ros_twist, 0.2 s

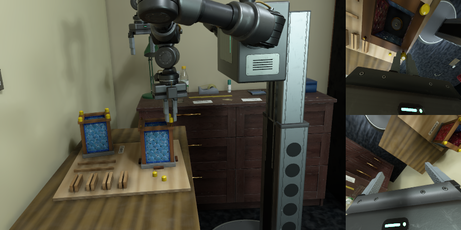R 466 -203 396, 0 0 -100, 71 71 0, 110. L 373 213 192, 0 0 -100, -98 -19 0, 15. Base. Camera 414 1244 488, -5 -96 -27, -100 6 -5

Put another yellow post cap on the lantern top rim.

right_twist: {linear: {x: 0.000, y: 0.000, z: 0.000}, angular: {x: 0.00, y: 0.00, z: 0.00}}
right_gripper: {position: 0.110}
left_twist: {linear: {x: 0.000, y: -0.004, z: -0.037}, angular: {x: 0.00, y: 0.00, z: 0.00}}
left_gripper: {position: 0.010}
cmd_vel: {linear: {x: 0.000, y: 0.000}, angular: {z: 0.00}}
